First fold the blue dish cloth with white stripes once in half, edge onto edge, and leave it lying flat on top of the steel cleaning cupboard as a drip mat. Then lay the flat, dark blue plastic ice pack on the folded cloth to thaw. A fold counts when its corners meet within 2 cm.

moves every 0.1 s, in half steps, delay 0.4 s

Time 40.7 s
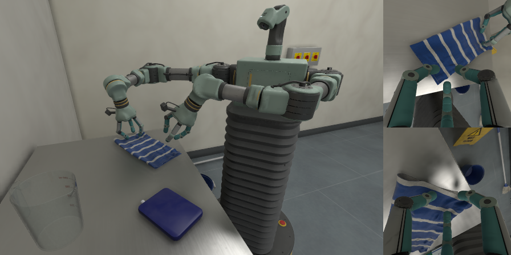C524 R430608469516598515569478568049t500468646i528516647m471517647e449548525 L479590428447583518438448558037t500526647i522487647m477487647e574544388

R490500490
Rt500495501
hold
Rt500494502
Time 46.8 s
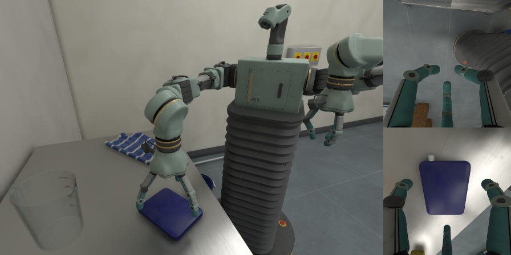C524 R485599356500600500594500535135t500424647i565538647m435538647e486546427 L596572386499600501418499558030t500523647i519489647m479488647e666515376

R443476602500486500500t500506500i490494500m510494500 L394512543510496517500t500495500i495503499m505502500
R444480605501486498500t500507500i490494500m510494500 L394512543509496519500t500495500i495503499m505502500
R444486605501486498500t500508500i490494500m510494500 L395512541509496519500t500495500i495503500m505502500
R444490605501486498500t500509500i490494500m510494500 L395512541509496519500t500495500i496503500m505503500
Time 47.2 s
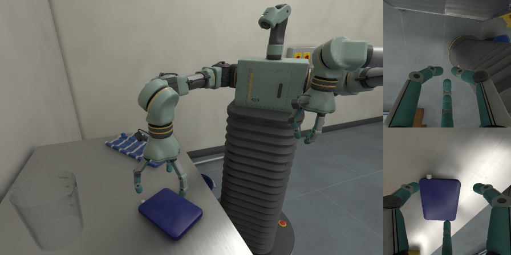C524 R479595367500600500592500539111t500434647i554531647m446531647e475546435 L584573391493600504417492556020t500517647i514492647m483491647e658516373

R444494605500486500500t500509500i490494500m510494500 L395512541511496520500t500495500i496503500m505503500
R444496605500486500500t500509500i490494500m511494500 L394512543512496518500t500495500i495503500m505503500
R444496605500486500500t500508500i490494500m511494500 L397512542512496518500t500495500m505503500
R445496603502486501500t500511500i489494500m511494500 L397514542509496519500t500497499i496502498m504502498
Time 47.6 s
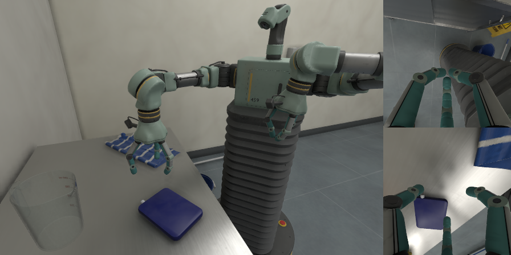C524 R468592386500600500588500548084t500444647i540523647m459523647e459545455 L563576399482598510418479553006t500511647i508495647m489494647e640521368

R445496603503486500500t500512500i491495500m506497500e469504596 L397512542509496519500t500494497i493504496m507504496
R445496603502486501500t500512500i495497500m505497500 L397512542509496519500
R445498603500486500500t500513500i497498500m504498500 L395512541509496519500
R445496603500486500500t500503499i496498499m504497499 L396512540511496520500
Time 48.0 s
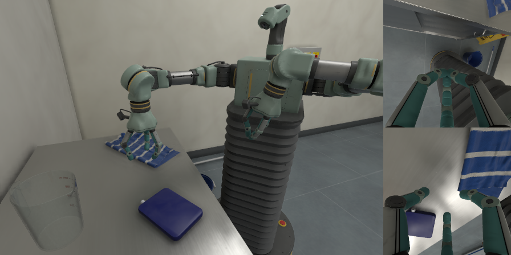C524 R458592403500600499584500555058t500455647i528516647m472516647e451545473 L545578406472595516419468549000t500507648i506496648m493495648e625527367

R445496603500486500500t500510496i486492494m514492494 L398514541511494520500m506504497
R445496603501486498500t500503499i498499499m502499499 L398516541511494520500
R445498603502486501500t500509498i493496497m508496497 L398520541509496519500
R443498602502486501500t500498502i507504503m494504503 L398522541509496519500
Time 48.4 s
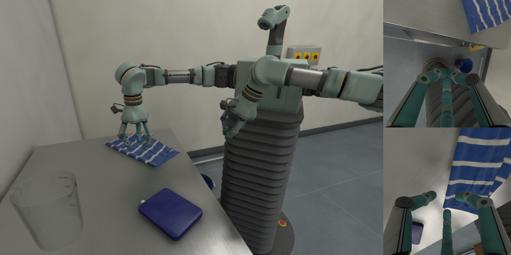C524 R448592421500600499579500562039t500470647i522513647m477513647e447545490 L526581413462590520422457546000t500507647i506496648m493496647e611534369

R445500603500486500500t500500501i501500501m500500501 L400526542510496517500
R445502603500486500500t500498502i507504503m493503503 L401530540510496517500t500495498
R445506603500486500500m496502501 L402534539509496519500
R446508601502486501500 L405538538509496519500
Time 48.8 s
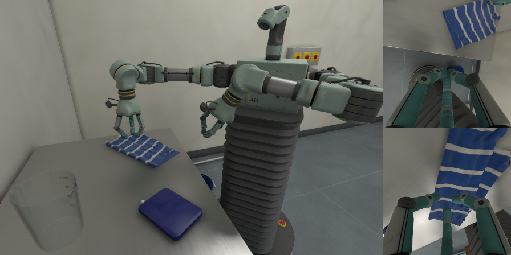C524 R439592436500600500574500567025t500476645i516509644m484509644e446544503 L511583419453585524425448541000t500507647i506496648m493496647e601539371

R447512597500486500500 L410540537509494519500t500496497i494503496
R452514589500488500500 L417540535510496517500
R461512573500490500500 L433534526507496515500
R474510555502492501500 L452526520505498511500i494503497
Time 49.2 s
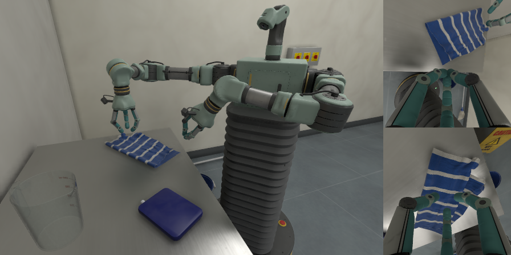C524 R428593455500600500568500574035t500474647i522513647m478512647e448545522 L491590426444578528431438536000t500507647i506496648m493496647e587551379

R485504531 L475514512503498507500
hold
hold
hold
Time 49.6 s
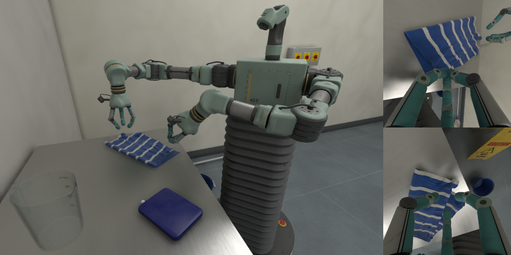C524 R420596468500600500563500578036t500474647i523513647m478513647e450545532 L478596432437572530435431531000t500507647i506496647m493496647e579560385

hold
hold
hold
R504496501
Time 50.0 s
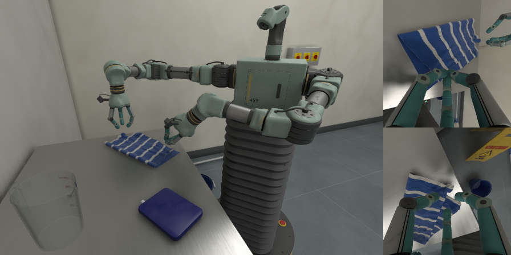C524 R420596470500600500562500579036t500474647i523513647m478513647e451545533 L476597432436571530436429530000t500507647i506496647m493496647e578561386

R507496497 L506496502
Lm505504497
Lt500496498
hold
Lm505503497
Li494502497
R502498501 L502498501
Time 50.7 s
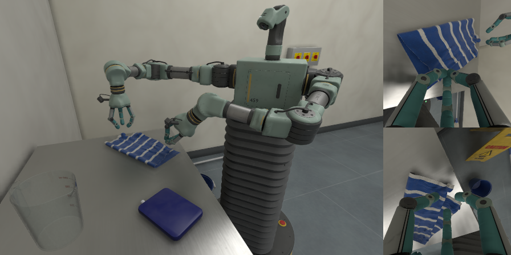C524 R420596469500600500562500579036t500474647i523513647m478513647e451545532 L477597432436571530436429530000t500507647i506496647m493496647e579561386

R498508503 L498508506496500492500
R493520507 L492520511491500481500
R486534510 L486534517486500471500
R485544511 L483540517484500467500
R489546509 L487542515487500474500
R494540505 L493538510
R500532503 L499532504496500495500
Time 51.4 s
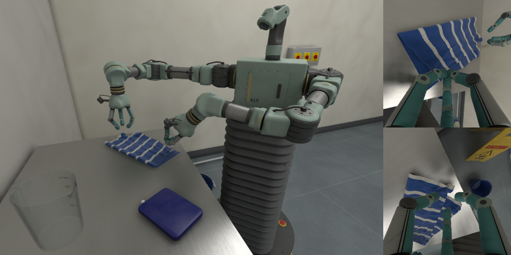C524 R419598470500600500562500578036t500474647i523513647m478513647e451546533 L476599433441575528432434532000t500507647i506496647m493496647e574558389

R503524500 L503526502
R504516501 L503516502
Lt500489493i485508490m514509490
Lt500480487i475514480m524514480
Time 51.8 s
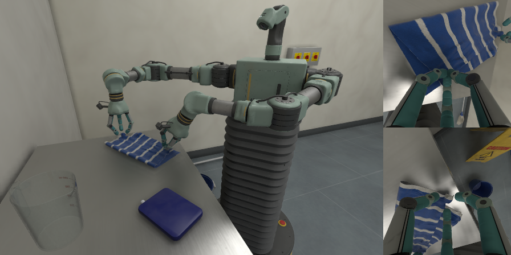C524 R416606471500600500562499578036t500474647i523513647m478513647e451546533 L473607435452585523424447536000t500507647i506496647m493496647e568556395

Lt500475483i470517473m529517474
Li470517474m529516475
hold
Rt500506500i495497500m504498500
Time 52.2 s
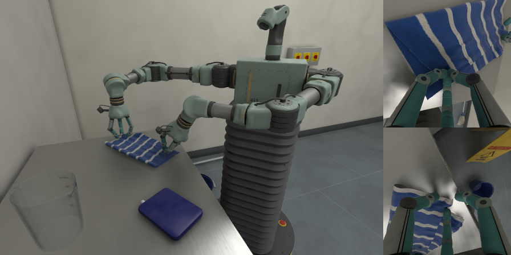C524 R417609471500600500562500578036t500474647i523513647m478513647e451547533 L473609435452585523424447536000t500507647i505497647m494497647e568557396

Lt500475484
Rt500506500i495497500m504498500
Rt500506500i495497500m504498500
Rt500506500i495497500m504498500
Rt500506500i495497500m504497500
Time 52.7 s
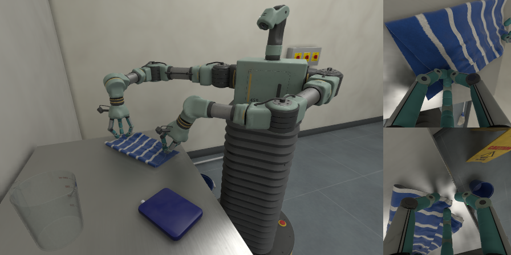C524 R417610471500600500562500578032t500477647i521512647m479512647e451547533 L473610435452585523423447536000t500506646i504497646m494498646e567557396

Rt500506500i495497500m504497500
Rt500506500i495497500m504497500 Li470518474
Rt500506500i494497500m505498500
Rt500506500i494497500m505498500
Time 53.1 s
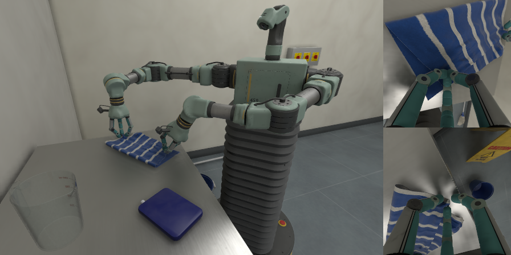C524 R417610471500600500562500578019t500484647i515508647m484510647e451547533 L473610435452585523424447536000t500506646i504497646m494497646e567557396

Rt500506499i494497499m505497499
Rt500507499i494496499m505497499
Rt500507499i493495499m505496500
Rt500502498i493494498m505496499
